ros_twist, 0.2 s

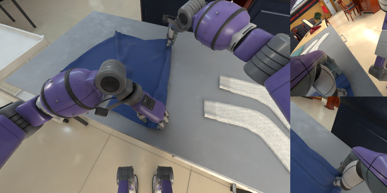R 731 -122 803, 1 14 -99, 100 -7 0, 0, tips 13 38 124, 22 49 125, 3 48 126, -12 47 122. L 306 -25 783, -3 -6 -100, 35 93 -7, 36, tips 15 -21 124, 21 -73 125, 4 -72 125, -13 -73 122. Base. Head 0 60. Camera 180 0 1190, 50 0 -87, 0 -100 0

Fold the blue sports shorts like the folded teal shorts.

right_twist: {linear: {x: 0.000, y: 0.000, z: 0.000}, angular: {x: 0.00, y: 0.00, z: 0.00}}
right_gripper: {position: 0.000}
right_thumb: {thumb_x: 0.000, thumb_y: 0.000, thumb_z: 0.000}
right_index: {index_x: 0.000, index_y: 0.000, index_z: 0.000}
right_middle: {middle_x: 0.000, middle_y: 0.000, middle_z: 0.000}
right_ring: {ring_x: 0.000, ring_y: 0.000, ring_z: 0.000}
left_twist: {linear: {x: 0.000, y: 0.000, z: -0.015}, angular: {x: 0.00, y: 0.00, z: 0.00}}
left_gripper: {position: 0.036}
left_thumb: {thumb_x: 0.000, thumb_y: 0.000, thumb_z: 0.000}
left_index: {index_x: 0.000, index_y: 0.000, index_z: 0.000}
left_middle: {middle_x: 0.000, middle_y: 0.000, middle_z: 0.000}
left_ring: {ring_x: 0.000, ring_y: 0.000, ring_z: 0.000}
cmd_vel: {linear: {x: 0.000, y: 0.000}, angular: {z: 0.00}}
head: {pan: 0.00, tilt: 0.00}
